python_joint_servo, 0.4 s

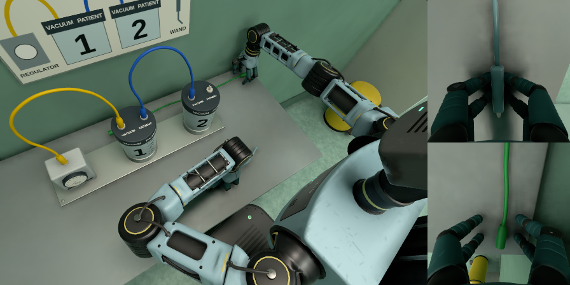R joints 72 27 -62 27 69 -83 4, 621 -366 16, 1 5 -100, 99 -12 0, 53, tips 18 -34 131, 19 35 131, -19 35 131, -19 -35 131. L joints 69 30 -93 122 67 -88 84, 319 41 15, 0 0 -100, -99 16 0, 12, tips 19 12 129, 19 -16 130, -19 -15 131, -19 13 130. Torso joints 641. Base. Camera 199 343 831, 27 -40 -88, -67 -73 13
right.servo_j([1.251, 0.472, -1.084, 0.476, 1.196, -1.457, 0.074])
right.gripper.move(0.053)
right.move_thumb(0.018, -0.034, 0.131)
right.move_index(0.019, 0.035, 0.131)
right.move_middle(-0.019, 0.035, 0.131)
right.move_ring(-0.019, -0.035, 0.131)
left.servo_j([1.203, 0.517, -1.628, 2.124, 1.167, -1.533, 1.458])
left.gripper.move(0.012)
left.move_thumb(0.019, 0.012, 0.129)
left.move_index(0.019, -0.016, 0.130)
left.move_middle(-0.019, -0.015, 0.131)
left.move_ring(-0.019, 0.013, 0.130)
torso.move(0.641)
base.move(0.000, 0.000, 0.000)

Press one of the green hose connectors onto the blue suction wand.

right.servo_j([1.250, 0.497, -1.088, 0.537, 1.190, -1.482, 0.103])
right.gripper.move(0.052)
right.move_ring(-0.019, -0.034, 0.131)
left.gripper.move(0.000)
left.move_thumb(0.019, -0.025, 0.101)
left.move_index(0.019, 0.036, 0.073)
left.move_middle(-0.019, 0.036, 0.072)
left.move_ring(-0.019, -0.037, 0.075)
